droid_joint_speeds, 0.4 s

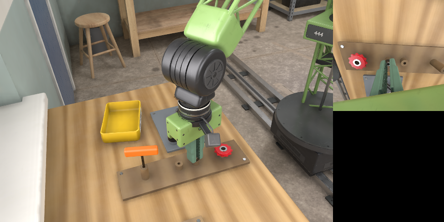R joints -5 55 74 0 51 -80, 1032 90 20, 0 0 -100, 100 -8 0, 9. Torso joints 520. Camera 1354 425 517, -48 -64 -60, -77 64 -7

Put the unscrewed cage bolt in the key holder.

[0.00, 0.01, 0.00, 0.00, -0.01, 0.00, 1.00, 0.000]
